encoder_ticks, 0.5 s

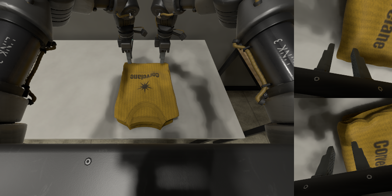R joints 107 -5 -132 57 -64 42 63, 625 -83 118, -9 0 -100, -100 0 9, 34. L joints 108 -3 -132 59 -63 41 -116, 625 95 117, -9 0 -100, -100 0 9, 34. Torso joints 683. Base. Head 0 60. Camera 117 0 562, 50 0 -87, 0 -100 0
3268,1994,549,2699,1324,2523,2770,34,3274,2012,543,2723,1336,2519,728,34,683,0,0,2048,2048,2732

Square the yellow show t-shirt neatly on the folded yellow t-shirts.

3330,2034,587,2766,1302,2491,2778,73,3339,2051,573,2791,1323,2490,743,73,683,0,0,2048,2047,2732
